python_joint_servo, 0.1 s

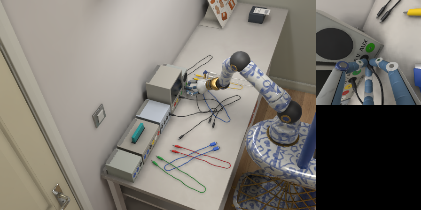R joints 7 48 -22 113 -33 -48 -151, 653 -189 867, 86 -5 -50, -50 3 -87, 7, tips 0 -11 144, 9 6 146, -11 8 146. Torso joints 512. Base. Camera 68 1230 2287, 35 -61 -71, -90 -43 -8
arm.servo_j([0.116, 0.843, -0.390, 1.980, -0.578, -0.846, -2.631])
arm.gripper.move(0.007)
arm.move_thumb(0.000, -0.011, 0.144)
arm.move_index(0.009, 0.006, 0.146)
arm.move_middle(-0.011, 0.008, 0.146)
torso.move(0.512)
base.move(0.000, 0.000, 0.000)

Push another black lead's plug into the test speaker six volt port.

arm.servo_j([0.116, 0.850, -0.387, 1.966, -0.578, -0.841, -2.628])
arm.gripper.move(0.008)
arm.move_thumb(-0.001, 0.000, 0.138)
arm.move_index(-0.019, -0.004, 0.126)
arm.move_middle(0.019, -0.006, 0.123)
